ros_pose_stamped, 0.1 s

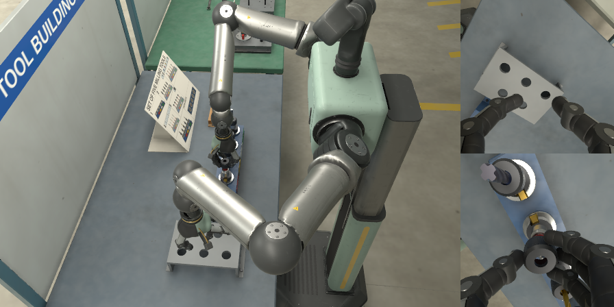R 419 -70 179, 0 1 -100, 93 -37 0, 33, tips 0 -23 144, 23 16 145, 0 28 147, -23 17 145. L 453 351 315, 1 0 -100, 85 52 1, 32, tips 0 26 145, 23 -103 129, 0 -24 146, -23 -102 129. Base. Camera 259 891 1346, 9 -65 -75, -99 -9 -5
right_pose: {position: {x: 0.4195, y: -0.0703, z: 0.1792}, orientation: {x: -0.828, y: -0.560, z: -0.002, w: 0.004}}
right_gripper: {position: 0.0328}
right_thumb: {thumb_x: 0.0000, thumb_y: -0.0226, thumb_z: 0.1443}
right_index: {index_x: 0.0230, index_y: 0.0161, index_z: 0.1448}
right_middle: {middle_x: 0.0000, middle_y: 0.0279, middle_z: 0.1475}
right_ring: {ring_x: -0.0230, ring_y: 0.0167, ring_z: 0.1449}
left_pose: {position: {x: 0.4528, y: 0.3509, z: 0.3151}, orientation: {x: 0.489, y: 0.872, z: 0.001, w: 0.004}}
left_gripper: {position: 0.0318}
left_thumb: {thumb_x: 0.0000, thumb_y: 0.0259, thumb_z: 0.1450}
left_index: {index_x: 0.0230, index_y: -0.1029, index_z: 0.1287}
left_middle: {middle_x: 0.0000, middle_y: -0.0236, middle_z: 0.1464}
left_ring: {ring_x: -0.0230, ring_y: -0.1022, ring_z: 0.1294}
base: {forward: 0.0000, left: 0.0000, turn_left: 0.000}

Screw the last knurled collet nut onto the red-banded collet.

right_pose: {position: {x: 0.4190, y: -0.0705, z: 0.1796}, orientation: {x: -0.828, y: -0.560, z: -0.005, w: 0.004}}
right_gripper: {position: 0.0181}
right_thumb: {thumb_x: 0.0000, thumb_y: -0.0127, thumb_z: 0.1412}
right_index: {index_x: 0.0230, index_y: 0.0158, index_z: 0.1448}
right_middle: {middle_x: 0.0000, middle_y: 0.0125, middle_z: 0.1435}
right_ring: {ring_x: -0.0230, ring_y: 0.0161, ring_z: 0.1448}
left_pose: {position: {x: 0.4526, y: 0.3510, z: 0.3152}, orientation: {x: 0.489, y: 0.872, z: 0.001, w: 0.005}}
left_gripper: {position: 0.0323}
left_thumb: {thumb_x: 0.0000, thumb_y: 0.0258, thumb_z: 0.1450}
left_index: {index_x: 0.0230, index_y: -0.1033, index_z: 0.1282}
left_middle: {middle_x: 0.0000, middle_y: -0.0237, middle_z: 0.1464}
base: {forward: 0.0000, left: 0.0001, turn_left: 0.000}
